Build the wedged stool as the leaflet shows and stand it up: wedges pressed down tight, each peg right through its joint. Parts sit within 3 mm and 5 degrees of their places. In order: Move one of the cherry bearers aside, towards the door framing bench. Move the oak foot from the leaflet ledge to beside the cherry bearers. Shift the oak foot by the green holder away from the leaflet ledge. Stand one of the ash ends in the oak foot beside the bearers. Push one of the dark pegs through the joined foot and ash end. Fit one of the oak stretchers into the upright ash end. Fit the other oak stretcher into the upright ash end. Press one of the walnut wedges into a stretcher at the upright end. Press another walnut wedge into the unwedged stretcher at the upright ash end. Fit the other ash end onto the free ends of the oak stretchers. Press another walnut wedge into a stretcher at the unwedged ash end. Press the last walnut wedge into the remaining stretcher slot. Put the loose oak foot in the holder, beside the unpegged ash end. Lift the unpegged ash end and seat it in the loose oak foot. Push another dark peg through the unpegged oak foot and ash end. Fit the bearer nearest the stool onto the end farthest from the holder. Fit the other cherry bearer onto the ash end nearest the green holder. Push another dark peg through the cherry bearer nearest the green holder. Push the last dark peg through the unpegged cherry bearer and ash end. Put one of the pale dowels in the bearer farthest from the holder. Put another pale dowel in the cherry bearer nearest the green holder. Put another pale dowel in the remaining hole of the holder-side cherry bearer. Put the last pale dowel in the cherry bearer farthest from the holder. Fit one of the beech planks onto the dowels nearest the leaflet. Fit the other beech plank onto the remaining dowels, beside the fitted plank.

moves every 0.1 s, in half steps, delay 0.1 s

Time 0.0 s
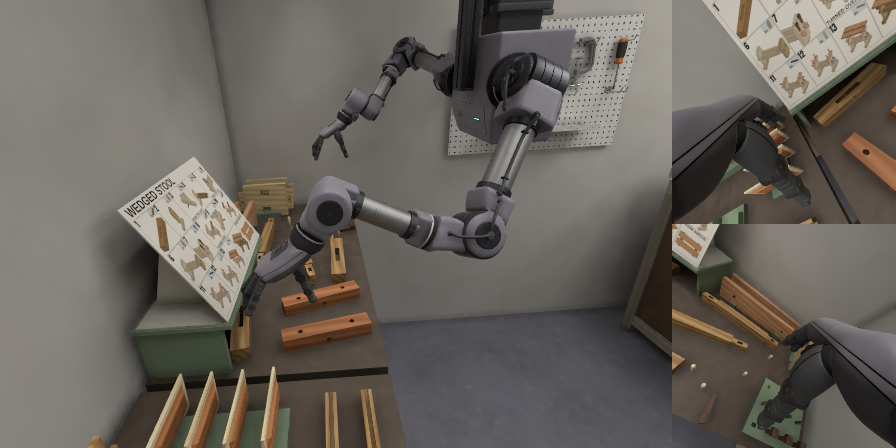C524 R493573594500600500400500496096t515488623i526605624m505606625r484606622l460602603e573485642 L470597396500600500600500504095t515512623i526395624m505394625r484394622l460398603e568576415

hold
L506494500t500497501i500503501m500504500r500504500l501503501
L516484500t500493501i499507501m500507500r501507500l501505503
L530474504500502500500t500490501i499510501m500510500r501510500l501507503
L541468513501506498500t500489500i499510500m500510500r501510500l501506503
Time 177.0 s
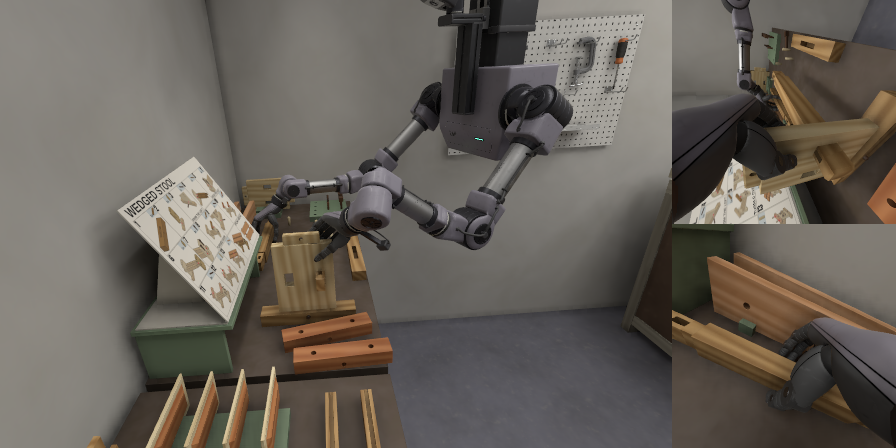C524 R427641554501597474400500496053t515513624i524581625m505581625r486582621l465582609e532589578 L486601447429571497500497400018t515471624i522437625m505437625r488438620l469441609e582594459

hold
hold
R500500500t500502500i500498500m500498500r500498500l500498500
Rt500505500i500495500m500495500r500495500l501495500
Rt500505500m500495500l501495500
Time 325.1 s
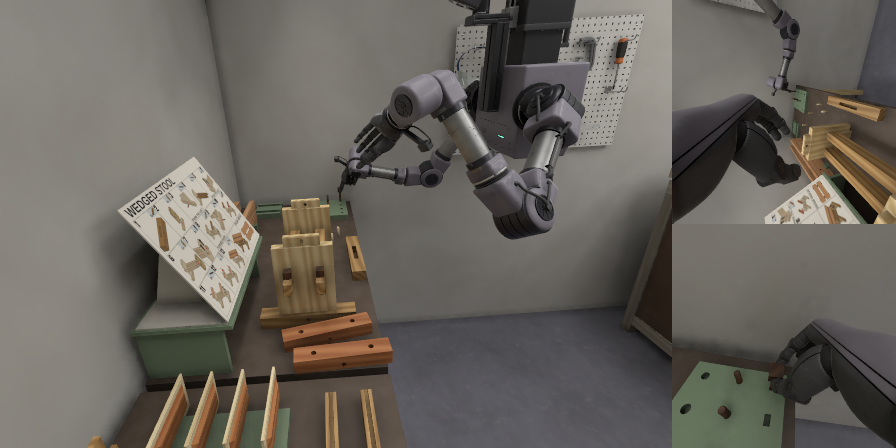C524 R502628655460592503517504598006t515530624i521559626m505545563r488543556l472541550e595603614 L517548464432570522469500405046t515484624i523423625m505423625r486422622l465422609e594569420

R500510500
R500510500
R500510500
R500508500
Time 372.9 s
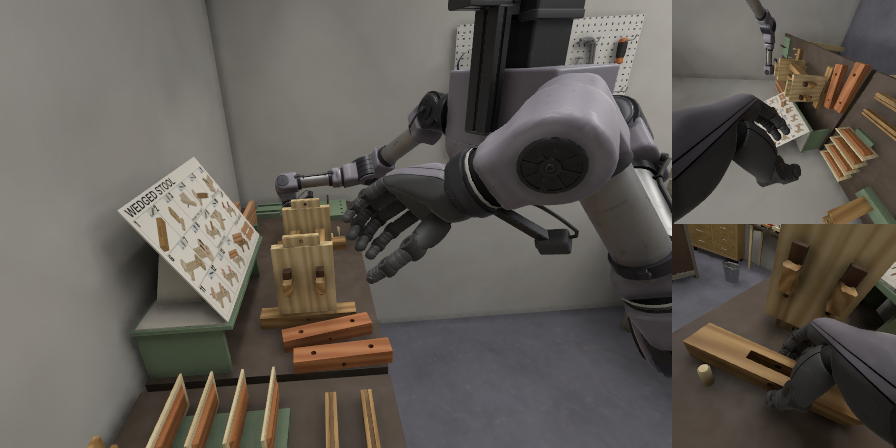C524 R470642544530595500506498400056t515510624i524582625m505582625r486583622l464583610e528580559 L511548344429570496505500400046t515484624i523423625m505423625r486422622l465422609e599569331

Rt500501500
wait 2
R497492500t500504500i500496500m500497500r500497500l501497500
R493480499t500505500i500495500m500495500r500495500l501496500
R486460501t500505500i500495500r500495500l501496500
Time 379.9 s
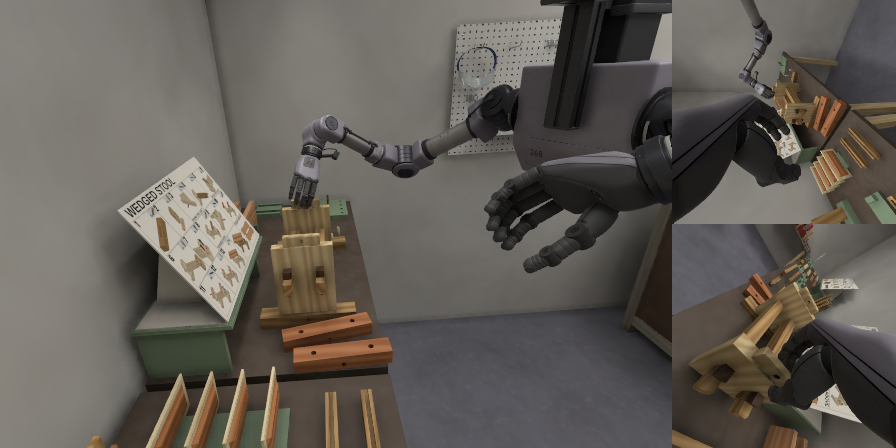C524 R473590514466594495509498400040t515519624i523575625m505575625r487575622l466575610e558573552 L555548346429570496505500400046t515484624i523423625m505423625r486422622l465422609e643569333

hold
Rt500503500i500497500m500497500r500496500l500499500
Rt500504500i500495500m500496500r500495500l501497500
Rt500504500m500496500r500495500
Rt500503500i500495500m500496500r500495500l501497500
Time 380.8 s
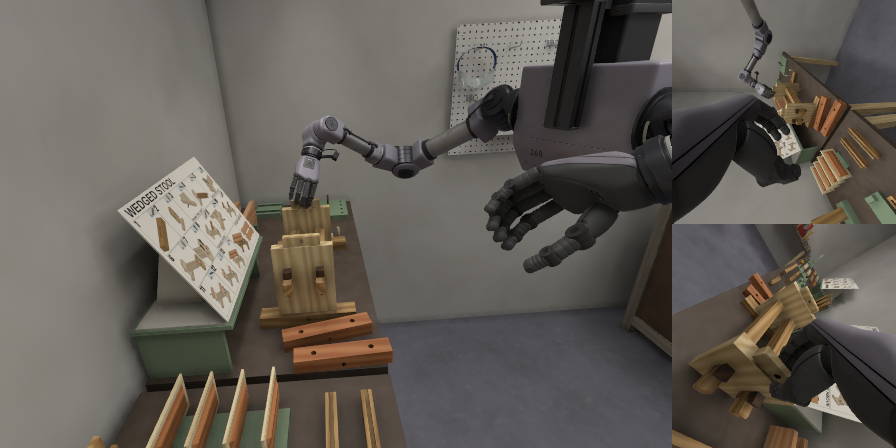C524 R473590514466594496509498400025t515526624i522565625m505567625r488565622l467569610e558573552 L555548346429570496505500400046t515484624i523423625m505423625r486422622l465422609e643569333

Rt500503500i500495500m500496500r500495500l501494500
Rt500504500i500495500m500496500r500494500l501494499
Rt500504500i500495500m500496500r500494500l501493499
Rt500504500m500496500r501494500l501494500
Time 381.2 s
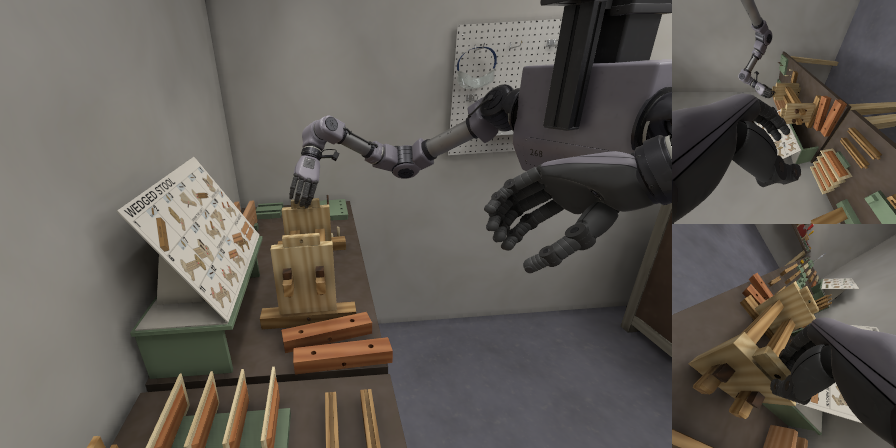C524 R473590514466594495509498400016t515530624i522560626m505562625r488558622l469562609e558573552 L555548346429570496505500400046t515484624i523423625m505423625r486422622l465422609e643569333

Rt500504500i500500499m500496500r500499500
Rt500502500m500495500l501496500
Rt500499500i500501500m500495500l501495500
Rt500506498i500497499m500499499r500497499l500498500
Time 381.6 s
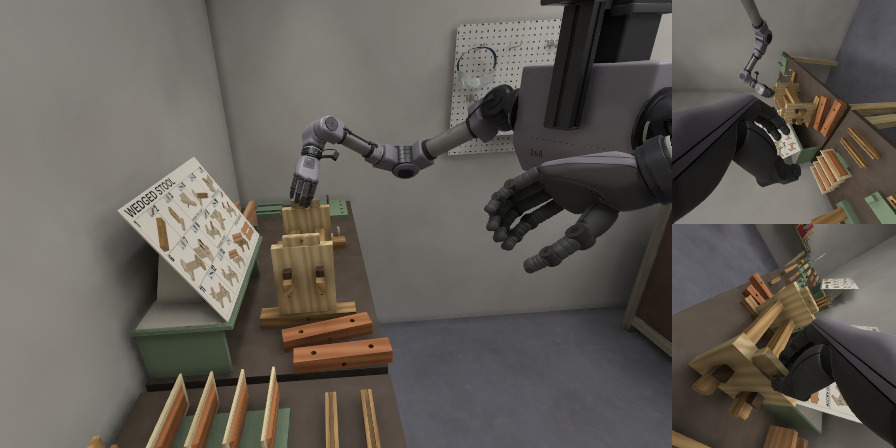C524 R473590514466594495509498400011t515532624i522559625m505557626r488557622l470556609e558573552 L555548346429570496505500400046t515484624i523423625m505423625r486422622l465422609e643569333

Rt501518494i499491497m500497498r500496498
Rt503529488i499486494m500494496r500495498
Rt503530487i499484494m500491496
hold
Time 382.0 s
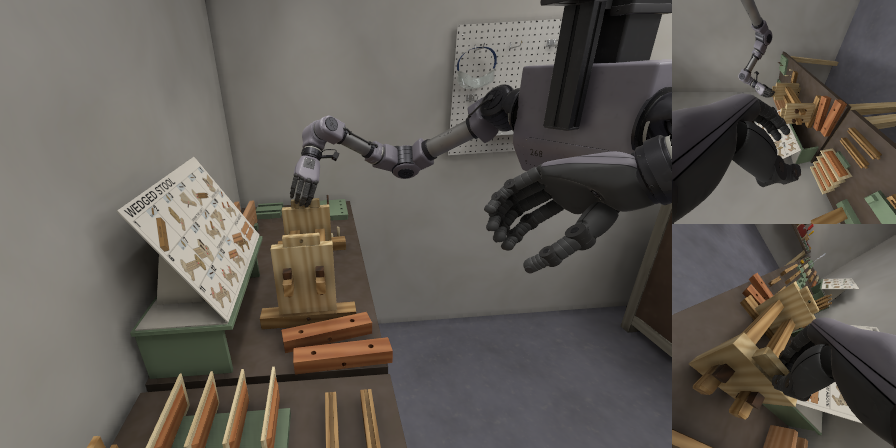C524 R473590514466594495509498400007t516535623i521557625m505557625r488556622l470554609e558573552 L555548346429570496505500400046t515484624i523423625m505423625r486422622l465422609e643569333

Rm500491496r500494498
R499500502
hold
R500498500
R501494496503500500500
R502488491506500500500
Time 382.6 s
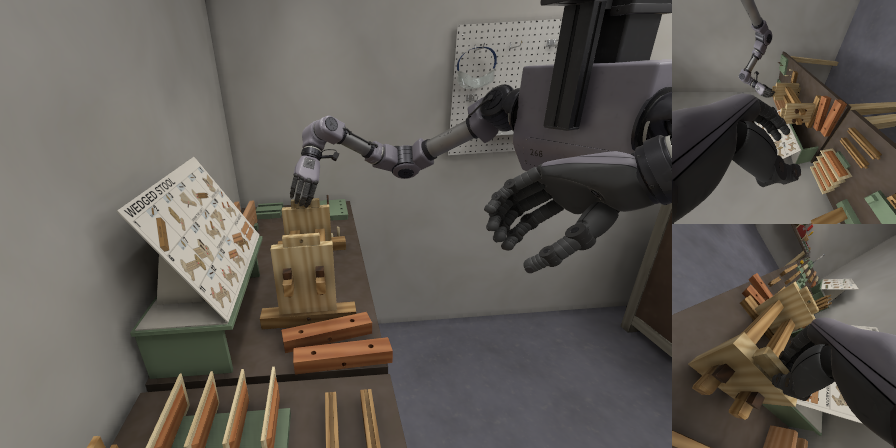C524 R473590513466594496509499400006t516535624i521557625m505557625r488556622l470554609e557573552 L555548346429570496505500400046t515484624i523423625m505423625r486422622l465422609e643569333

R503480490507500501500
R502476494509498502500
R503472505509498502500
R500472518507500501500
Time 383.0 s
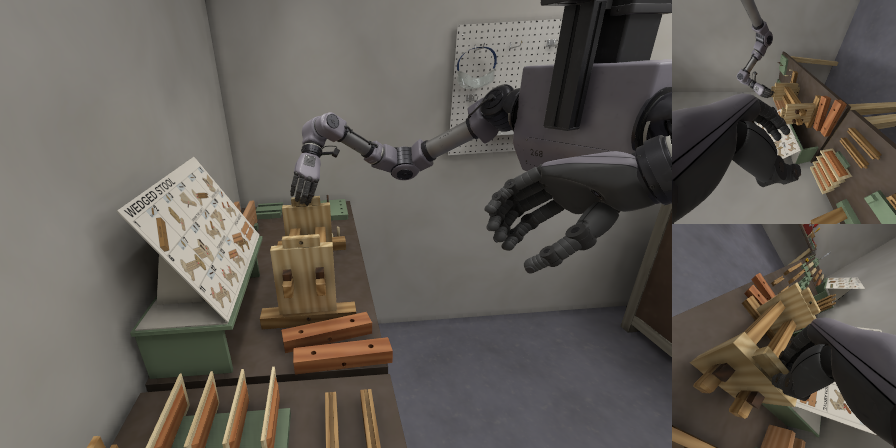C524 R474587512466594500510504401007t517536624i521558625m505557625r488556622l470554609e556573550 L555548346429570496505499400046t515484624i523423625m505423625r486422622l465422609e643569333

R497472529507502501500
R496472533510500501500
R497472531510500501500t501527487i499484492m500491495
R497472531507502501500
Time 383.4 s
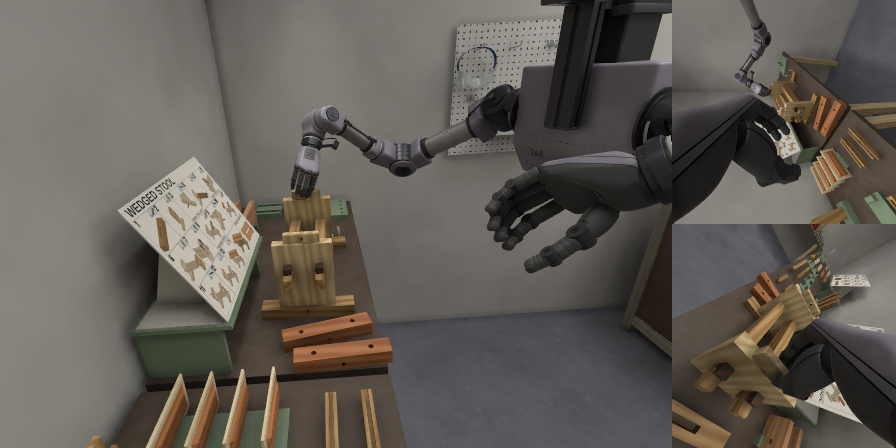C524 R473582519466594505510509401006t517536624i521558625m505557625r488555622l470554609e555569551 L555547346429570496505500400046t515484624i523423625m505423625r486422622l465422609e643569333

R499474533507500501500
R497478529507500501500
R497482519507500501500
R498486512t500526488
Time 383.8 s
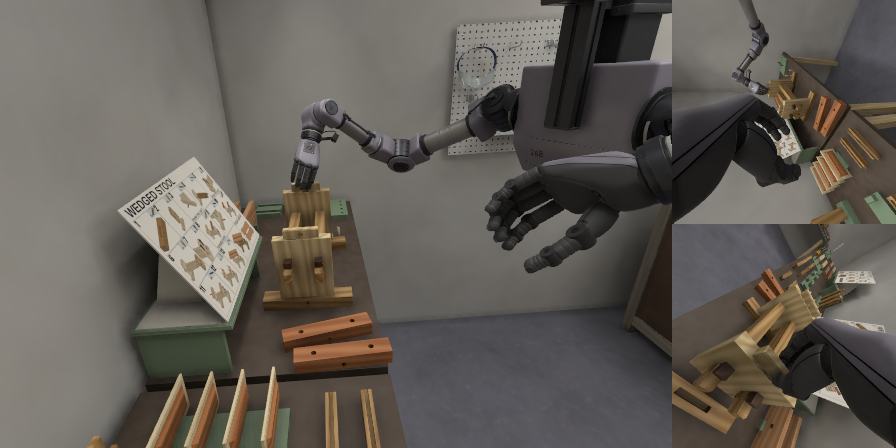C524 R473579524465593510510514402006t517536623i521558625m505557625r488556622l470554609e554567553 L555548346429570496505500400046t515484624i523423625m505423625r486422622l465422609e643569333

hold
hold
hold
R500494506
R499494510500500500500
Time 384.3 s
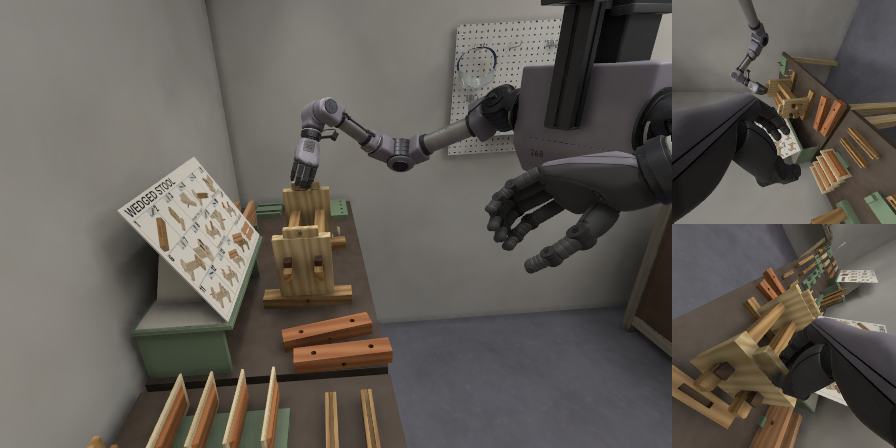C524 R473579525465593510510514402006t517536623i521558625m505557625r488556622l470554609e554566553 L555548346429570496505499400046t515484624i523423625m505423625r486422622l465422609e643569333

R499494517500498500500
R498494524500496500500
R498496527500494500500
R498496527500494500500t499526489i499482493m500490495
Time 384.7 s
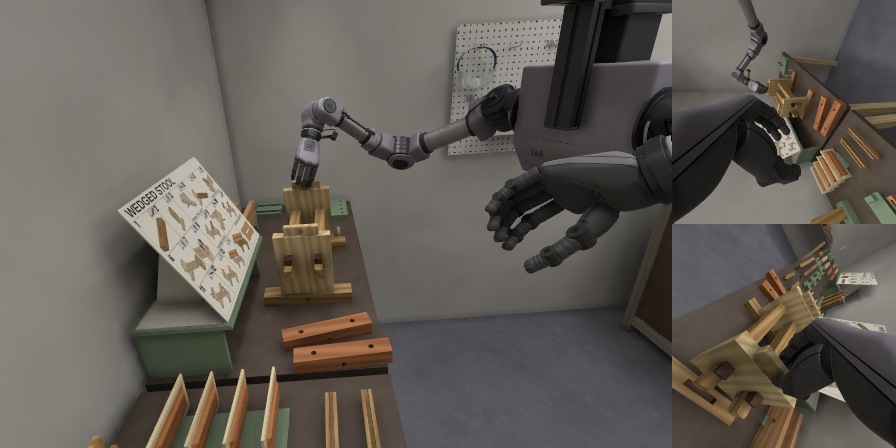C524 R473579529465593508513514402006t517536623i521559625m505557625r489555622l470554609e555565556 L555548346429570496505500400046t515484624i523423625m505423625r486422622l465422609e643569333

R498496527500496500500
R498494527499496502500
R498494527
R498494524500502500500
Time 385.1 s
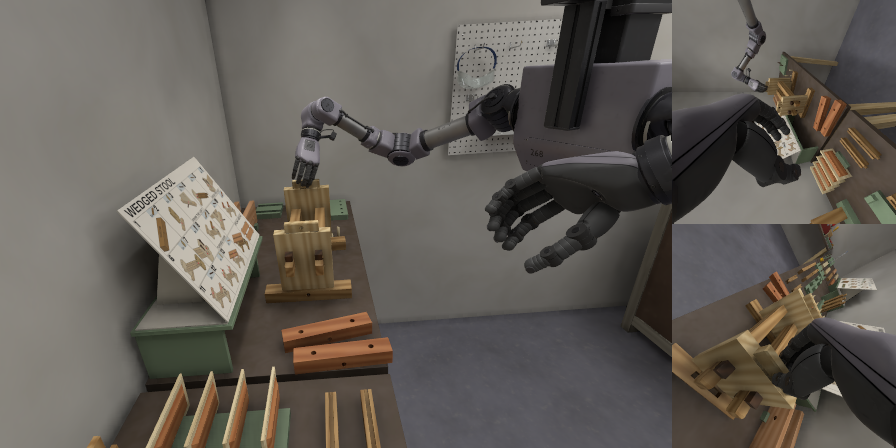C524 R473580535464593506516513402007t517536624i521559625m505557625r489555622l470554609e556562559 L555548346429570496505500400046t515484624i523423625m505423625r486422622l465422609e643569333

R497494519500504500500
R497494513500504500500
hold
hold
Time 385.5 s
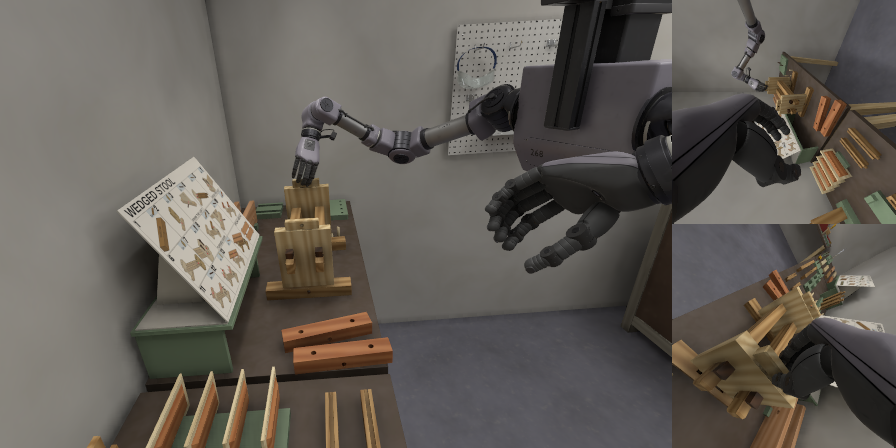C524 R472580537465593506513512402007t516536624i521558625m505557625r489555622l470554609e556561560 L555548346429570496505499400046t515484624i523423625m505423625r486422622l465422609e643569333

R500492503
Rt498526488
hold
R500490497503498500500
R501488493504496501500
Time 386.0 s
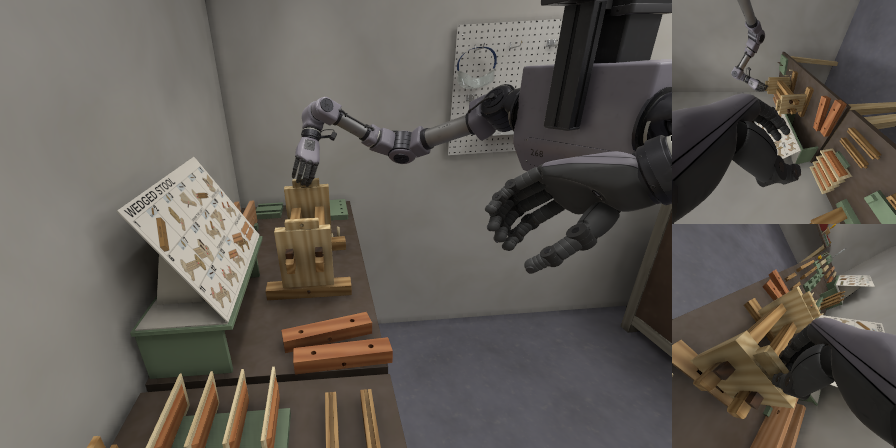C524 R472580537465593507514512402007t516536624i521558625m505557625r489555622l470554609e556562560 L555548346429570496505500400046t515484624i523423625m505423625r486422622l465422609e643569333

R500486487503494500500
R501490483503494500500
R502494486
R502498494500498500500
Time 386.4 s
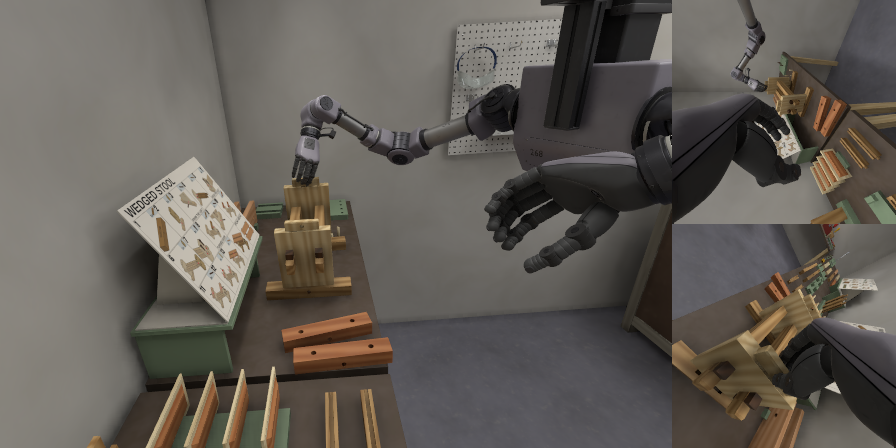C524 R472579535464593507517514402006t516535624i521558625m505556625r489554621l470554609e555562558 L555548346429570496505500400046t515484624i523423625m505423625r486422622l465422609e643569333

R501500508
R499500517498500499500
R499498517500502500500
R498494514502502501500
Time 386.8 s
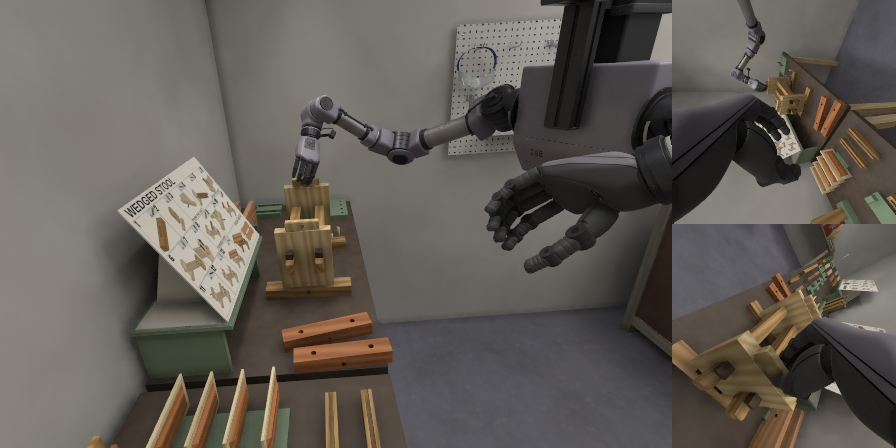C524 R472580536465593506517513402007t516535624i521558625m505556625r489554621l470554609e556562559 L555548346429570496505500400046t515484624i523423625m505423625r486422622l465422609e643569333

hold
hold
hold
hold
R498494506500500500500
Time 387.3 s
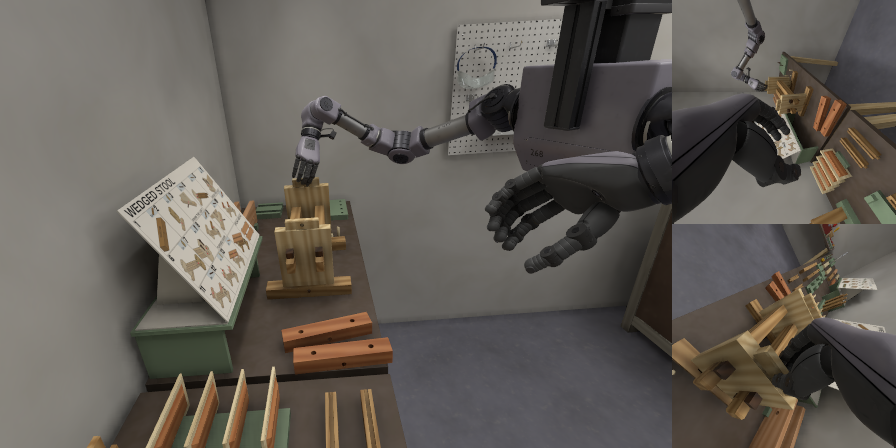C524 R472580538465593507516513402007t516535624i521558625m505557625r489554621l470554609e556561560 L555548346429570496505499400046t515484624i523423625m505423625r486422622l465422609e643569333

R498498509498498499500
R499498510497498500500
R499498510499498502500
R499500510499498502500
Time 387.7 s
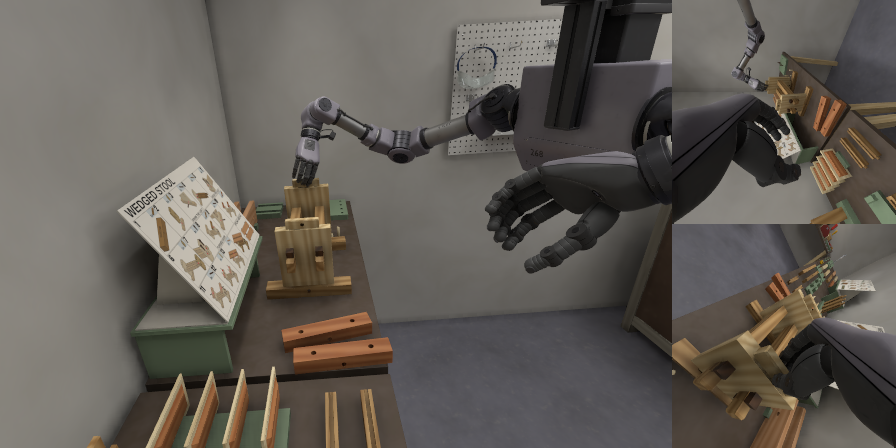C524 R472581539465593504517511402007t516535624i521558625m505557625r489554621l470554609e556561561 L555548346429570496505500400046t515484624i523423625m505423625r486422622l465422609e643569333

R498500509497498500500
R498500509
R500492500
Rt498526488i498481491r500497499
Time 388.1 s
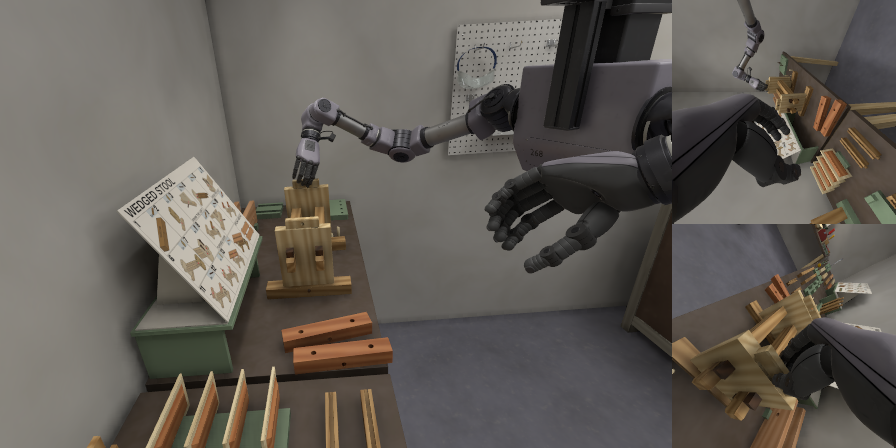C524 R472581540464593502518509402006t516536624i521558625m505557625r489554621l470554609e557560561 L555548346429570496505500400046t515484624i523423625m505423625r486422622l465422609e643569333

hold
hold
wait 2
R498490499503498500500
R498488496
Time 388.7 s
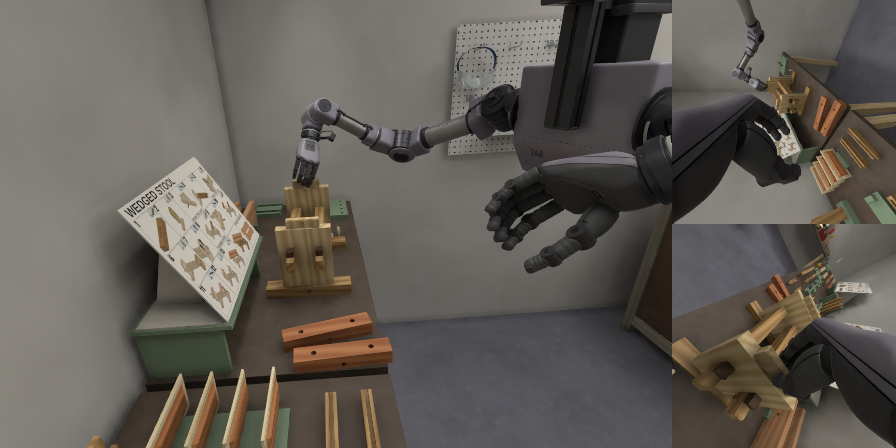C524 R472581539465594503518510402007t516536624i521558625m505557625r489554621l470554609e556561560 L555548346429570496505500400046t515484624i523423625m505423625r486422622l465422609e643569333

R499486489504496501500
R502486486
R501488480503496500500
R502494478
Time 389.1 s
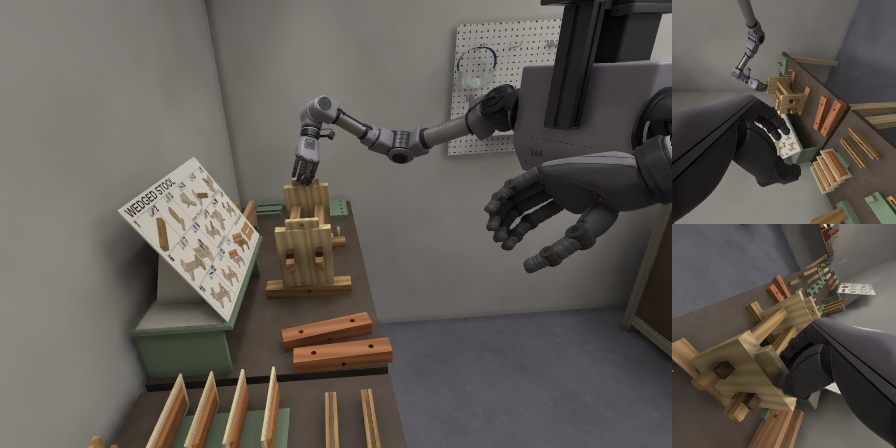C524 R472579537464593504520512403006t516535624i521558625m505556624r489553621l470554609e555561558 L555548346429570496505500400046t515484624i523423625m505423625r486422622l465422609e643569333

hold
hold
R500502503
R498502512
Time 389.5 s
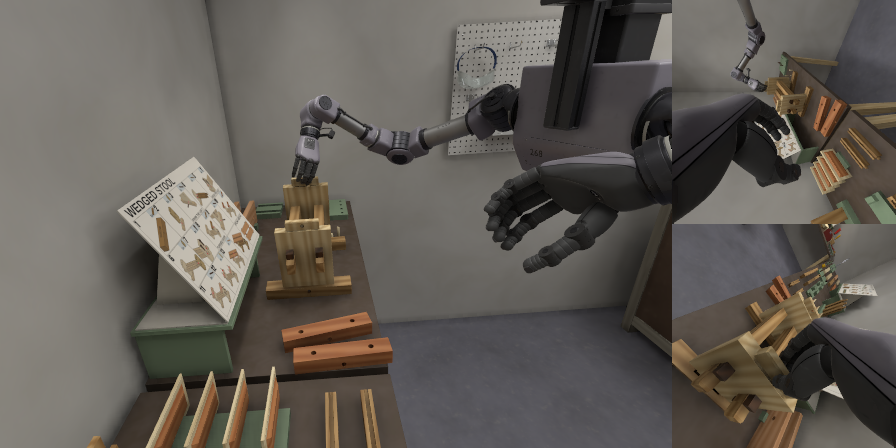C524 R472579536464593504520512403007t515534624i521557625m505555624r489553621l470554609e555562558 L555548346429570496505500400046t515484624i523423625m505423625r486422622l465422609e643569333

R500500513498500499500
R499498510
Rm500493496r500499500
hold
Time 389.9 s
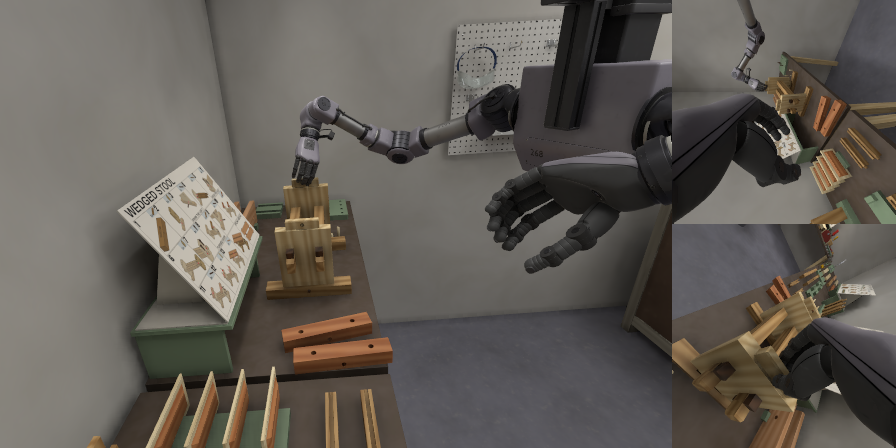C524 R472580538465594503520511403007t515535624i521557625m505556624r489553621l470554609e555561559 L555548346429570496505500400046t515484624i523423625m505423625r486422622l465422609e643569333

R499492502502500501500
hold
hold
R502494504
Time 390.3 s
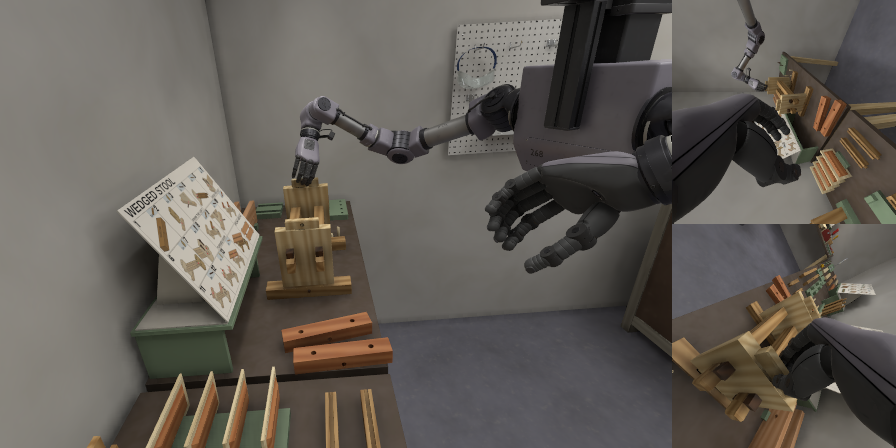C524 R472580538465593504519511403007t515535624i521558625m505556624r489554622l470554609e555561559 L555548346429570496505500400046t515484624i523423625m505423625r486422622l465422609e643569333

R502496507500498500500
R502500507497498500500
R502500510
R502500510498498499500
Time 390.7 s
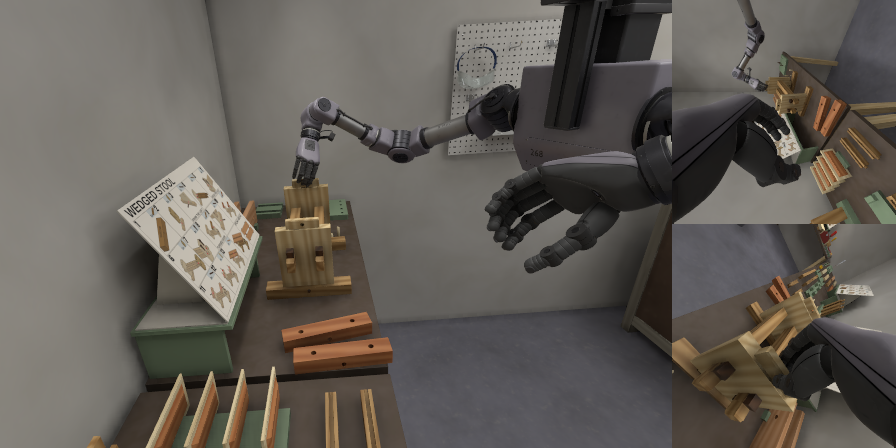C524 R472581539464593502520510402007t515535624i521558625m505556624r489554622l470554609e556561561 L555548346429570496505500400046t515484624i523423625m505423625r486422622l465422609e643569333

R501500508497498500500
R499500507
R501504508
R500494500
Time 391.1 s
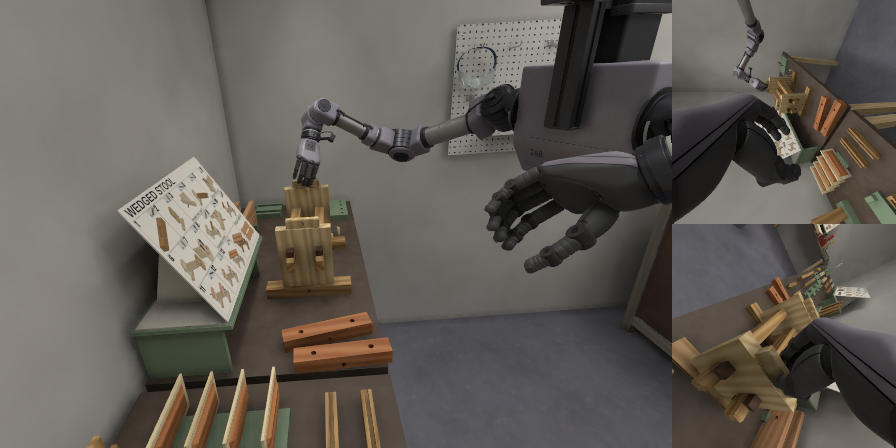C524 R472582540464593500520508402006t515536623i521558625m505556624r489554622l470554609e557560562 L555548346429570496505500400046t515484624i523423625m505423625r486422622l465422609e643569333

hold
R500494500
hold
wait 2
R501492498503498500500
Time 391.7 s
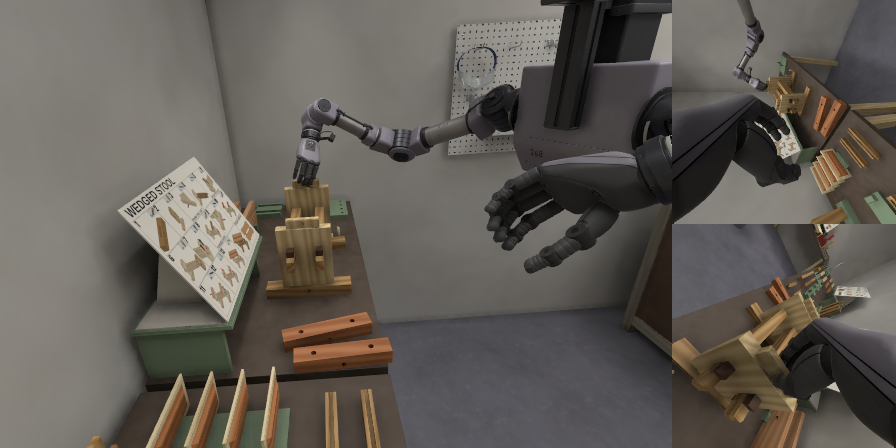C524 R472582539464593500520508402007t515535623i521558625m505556624r489554622l470554609e557560561 L555548346429570496505500400046t515484624i523423625m505423625r486422622l465422609e643569333

R501490496
R501486490504496501500t500526488r500497499
R500486484506496500500
R501488480503496500500
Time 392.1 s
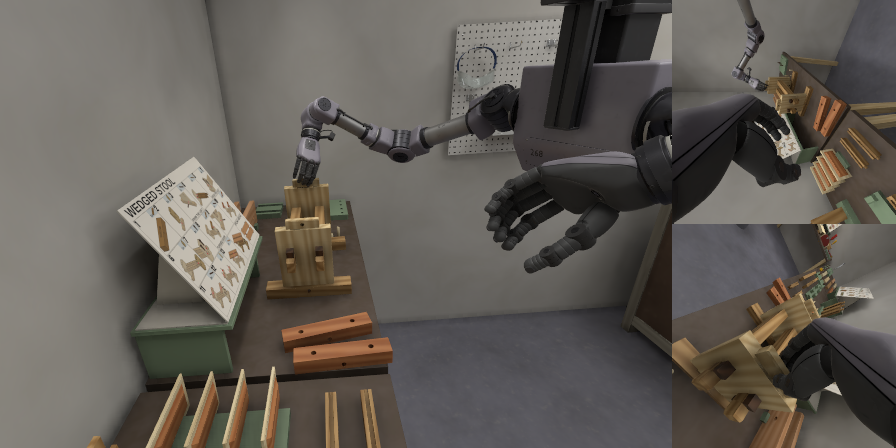C524 R473580538464593502522511403007t515535623i521558625m505556624r489553622l470554609e555561559 L555548346429570496505500400046t515484624i523423625m505423625r486422622l465422609e643569333

R502494478
R503498484
R502500491t500529488i498481492m500493498l500499500
R502502501
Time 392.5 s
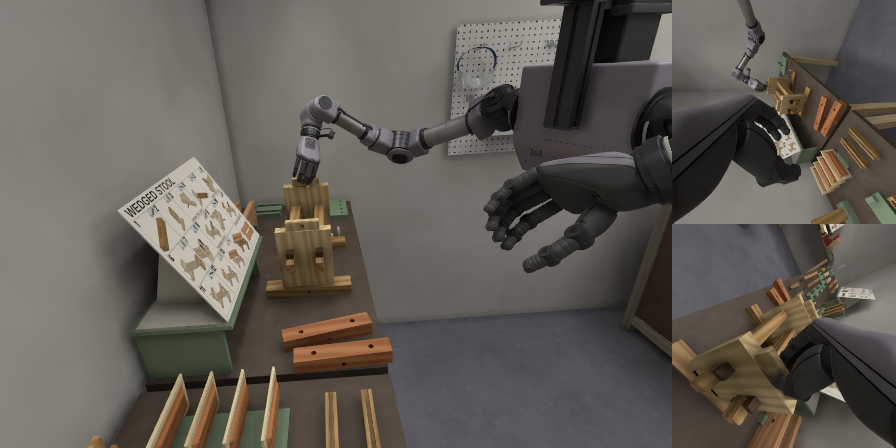C524 R473579536464593502522511403006t515534624i521556624m505555624r489552621l470554609e555561559 L555548346429570497505500400046t515484624i523423625m505423625r486422622l465422609e643569333

R499504510
R499502510
R499500507500500500500
hold
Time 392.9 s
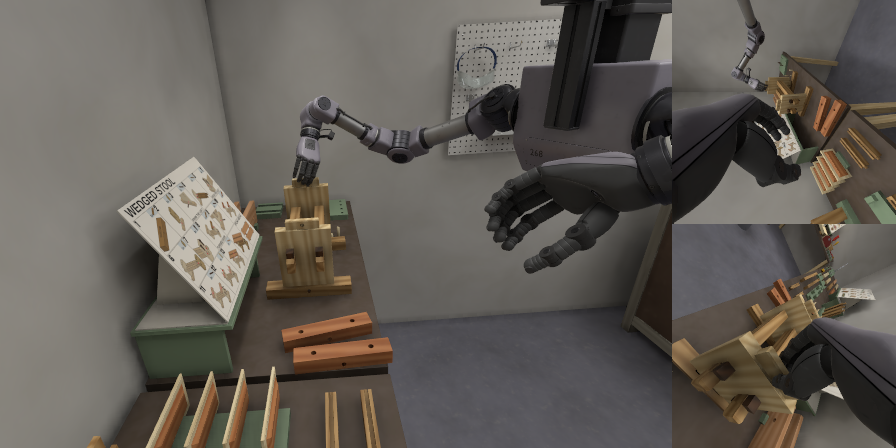C524 R473580537464593502522510403006t515534624i521557625m505555625r489552621l471554609e555561559 L555548346429570496505500400046t515484624i523423625m505423625r486422622l465422609e643569333

hold
hold
R500496500
R500498503500498500500
R500500506498498499500
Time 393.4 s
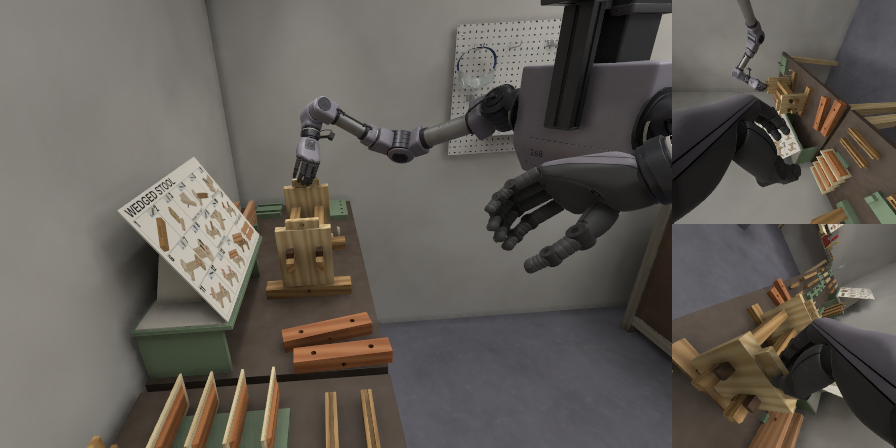C524 R473581538464593501522510403006t515534624i521557625m505555625r489552621l471554609e556561560 L555548346429570496505500400046t515484624i523423625m505423625r486422622l465422609e643569333

R499502507498498499500
R499502507498498499500
R499502507497498500500
R499502507
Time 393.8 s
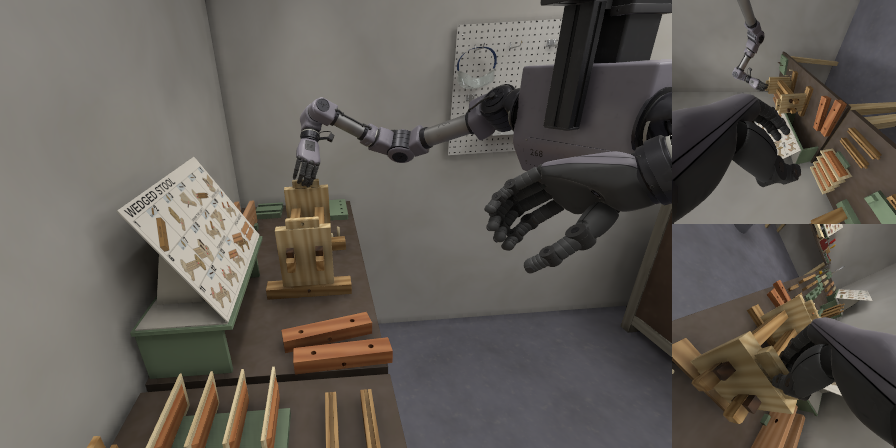C524 R472582539465594499523507403006t515534624i521557625m505555625r489552621l471554609e556560560 L555548346429570496505500400046t515484624i523423625m505423625r486422622l465422609e643569333

R500502506498498499500
R502500504
hold
R500496500502500501500
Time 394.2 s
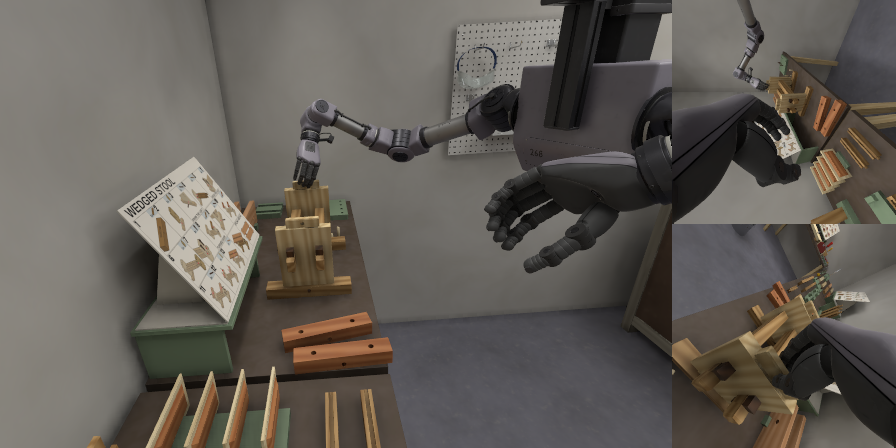C524 R473583540465594497523506403006t515534624i521557625m505555625r489552621l471554609e556560561 L555548346429570496505500400046t515484624i523423625m505423625r486422622l465422609e643569333

hold
R500496500
R499498502500498500500t501529487i498480490m500493496r500499500
R499500504
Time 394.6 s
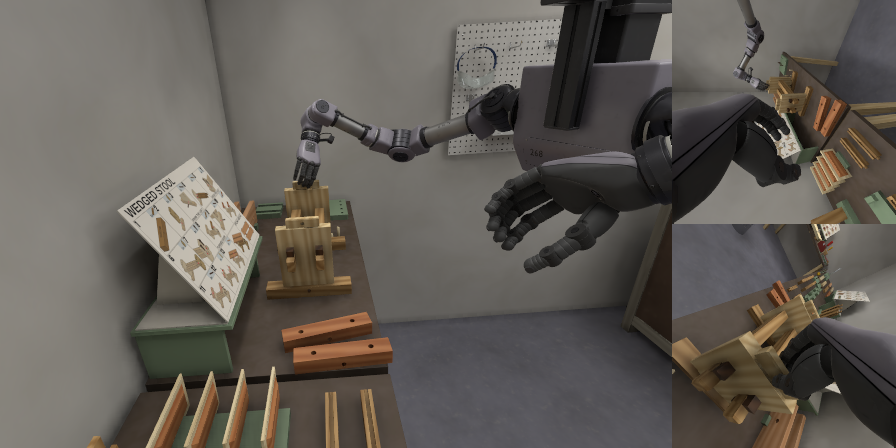C524 R472583540465594497523506403006t515534624i521557625m505555625r489553622l471554609e556560561 L555548346429570496505500400046t515484624i523423625m505423625r486422622l465422609e643569333

R499500504498498499500
R500502506
R499504507497498500500
R499508507497500500500
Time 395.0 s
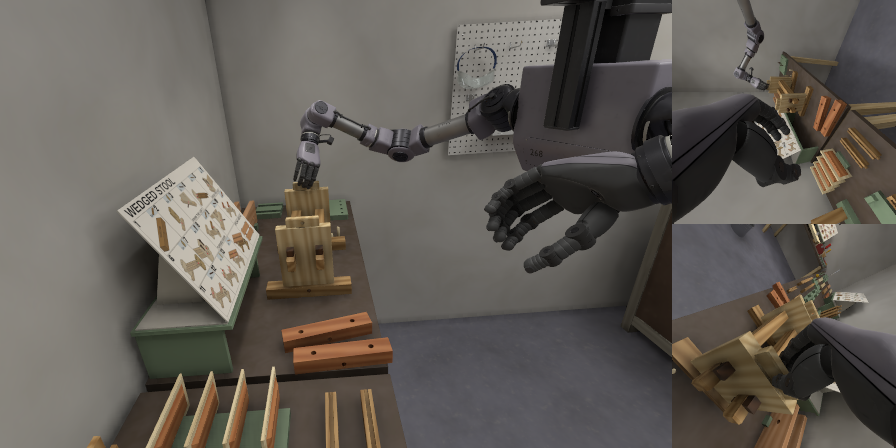C524 R472585542465594495524504403006t516534624i521557625m505555624r489552622l471554609e556560561 L555548346429570496505500400046t515484624i523423625m505423625r486422622l465422609e643569333

R499506507497500500500
R499506507
R499506507497498500500
R499504507
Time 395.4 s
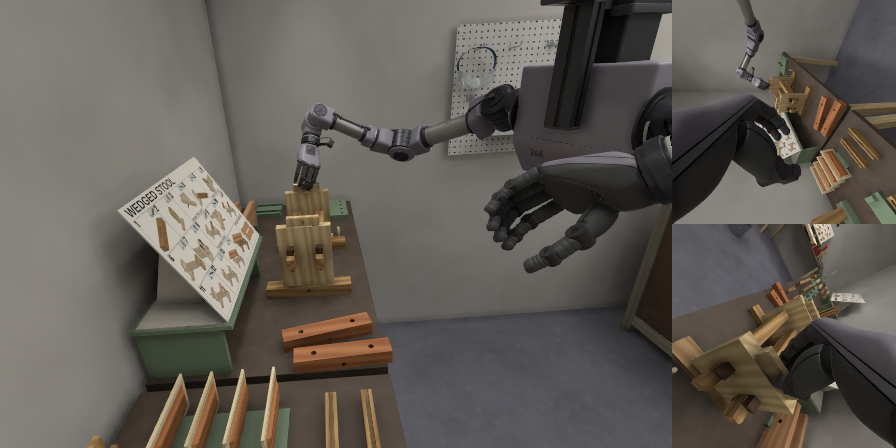C524 R472587543465594493524501403006t516534624i521557625m505555624r489552622l471554609e557560562 L555548346429570496505500400046t515484624i523423625m505423625r486422622l465422609e643569333

R499504507497500500500
R500504506497500500500
R500504506498498499500
R499508507498498499500
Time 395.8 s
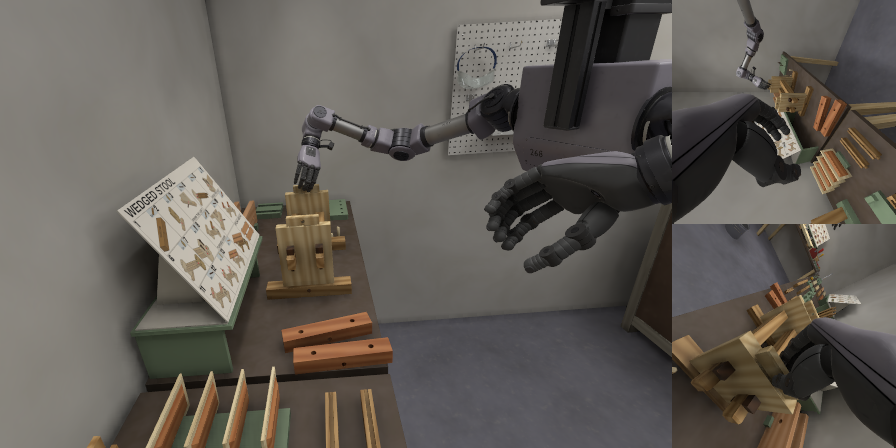C524 R472588544465593490524498403006t516535624i521557625m505555624r489553622l471554609e557559562 L555548346429570496505500400046t515484624i523423625m505423625r486422622l465422609e643569333

R499508507
hold
R501498498
hold
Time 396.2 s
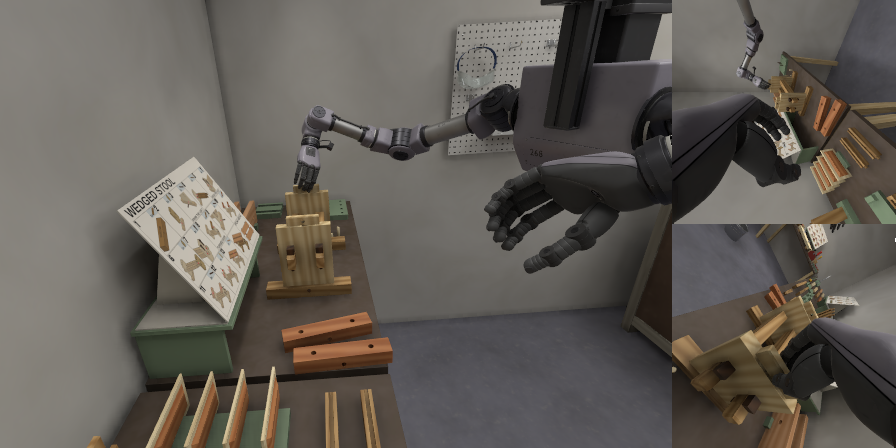C524 R472588544466593489524498403006t516536624i521557625m505556624r489553622l471554609e557559562 L555548346429570496505500400046t515484624i523423625m505423625r486422622l465422609e643569333

hold
hold
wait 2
R501500496503500500500
R501500490
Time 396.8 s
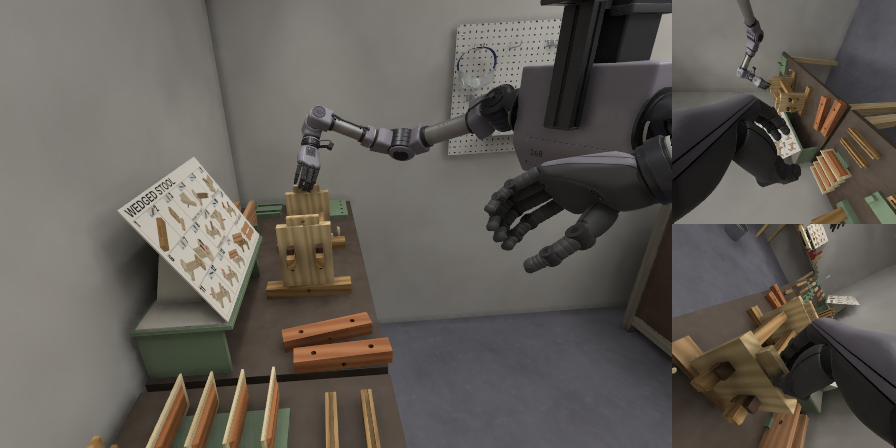C524 R472588544466593490523498403006t516535624i521557625m505555624r489553622l471554609e557559562 L555548346429570496505500400046t515484624i523423625m505423625r486422622l465422609e643569333

R503500481
R503500471
R502500463m500495498
R501500459
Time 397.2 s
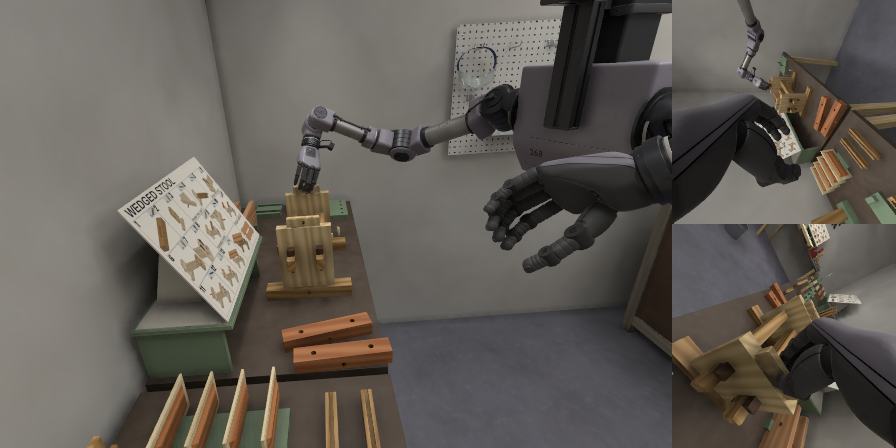C524 R472588540466593491523499403006t516534624i521556624m505555624r489553622l471554609e557561562 L555548346429570497505500400046t515484624i523423625m505423625r486422622l465422609e643569333

R501500459
R503500459
R503500459
R502500460
